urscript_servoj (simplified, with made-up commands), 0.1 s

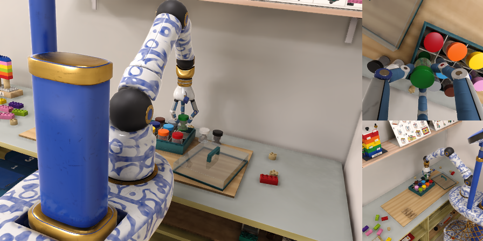R joints -3 44 5 85 -8 49 -74, 600 46 128, 4 -5 -100, 8 100 -5, 38, tips 0 -27 146, 24 13 146, -23 13 146. Torso joints 577. Base. Camera -629 -380 625, 88 31 -36, 37 -93 10
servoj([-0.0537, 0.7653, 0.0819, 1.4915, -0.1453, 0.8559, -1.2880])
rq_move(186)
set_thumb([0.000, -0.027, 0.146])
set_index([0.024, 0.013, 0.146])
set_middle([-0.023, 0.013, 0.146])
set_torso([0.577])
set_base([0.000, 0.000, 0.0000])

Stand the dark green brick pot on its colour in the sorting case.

servoj([-0.0483, 0.8168, 0.0846, 1.4901, -0.1450, 0.8127, -1.2898])
rq_move(213)
set_thumb([0.000, -0.017, 0.142])
set_index([0.009, 0.005, 0.139])
set_middle([-0.007, 0.004, 0.139])
set_base([0.000, 0.000, 0.0001])
